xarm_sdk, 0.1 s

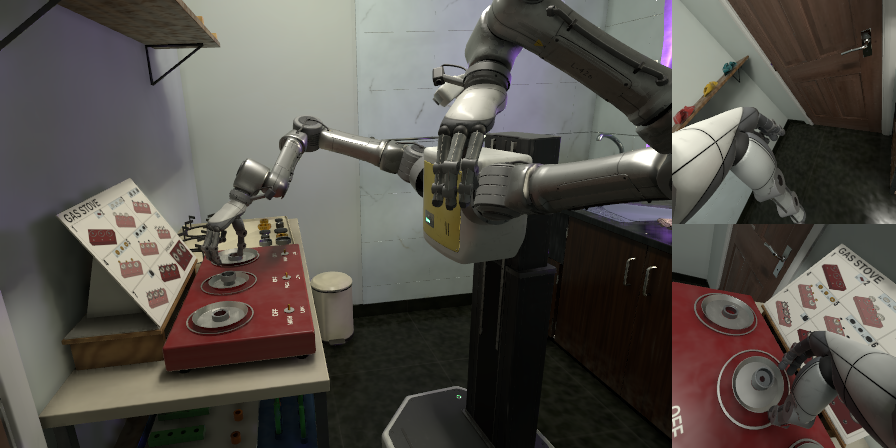R 704 -80 146, 1 0 -100, 86 52 0, 56, tips 13 14 134, 26 87 136, 7 87 135, -11 44 71. L 342 482 406, 0 0 -100, -71 -70 0, 104, tips 9 10 133, 25 -112 135, 6 -113 135, -11 -113 131. Base. Camera 642 1016 535, -21 -94 -28, -97 23 -4
right.set_servo_cartesian([704.4, -79.6, 146.2, 179.7, 0.3, 121.0])
right.set_gripper_position(462)
right.move_thumb(12.7, 14.5, 134.0)
right.move_index(25.7, 86.8, 135.5)
right.move_middle(6.8, 87.2, 135.4)
right.move_ring(-10.8, 43.8, 70.8)
left.set_servo_cartesian([342.4, 481.9, 406.0, 180.0, -0.3, -45.2])
left.set_gripper_position(850)
left.move_thumb(8.8, 9.9, 133.1)
left.move_index(24.9, -112.5, 134.8)
left.move_middle(6.5, -112.6, 135.3)
left.move_ring(-11.4, -113.2, 131.3)
base.move(0.0, 0.0, 0.0)

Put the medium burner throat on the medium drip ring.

right.set_servo_cartesian([689.5, -136.0, 151.4, 180.3, 0.4, 122.0])
right.move_thumb(12.8, 14.5, 134.0)
right.move_index(25.6, 87.5, 135.5)
right.move_middle(6.8, 87.6, 135.3)
right.move_ring(-10.8, 43.7, 70.2)
left.set_servo_cartesian([342.3, 480.3, 406.8, 180.0, -0.2, -45.3])
base.move(-0.1, -0.2, 0.0)
